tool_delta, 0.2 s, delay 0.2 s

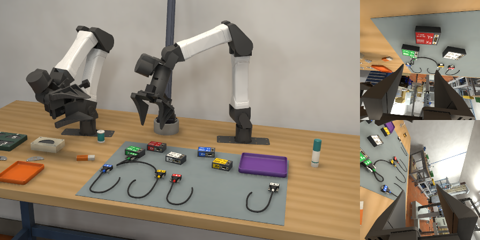R -288 499 1485, 76 10 -65, -2 -98 -18, 75. L -83 584 1568, -28 81 -52, 87 -2 -49, 75. Camera 686, 1 34 94, 100 -2 0

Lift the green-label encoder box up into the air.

R516519537497522457500 L498473541500483502500
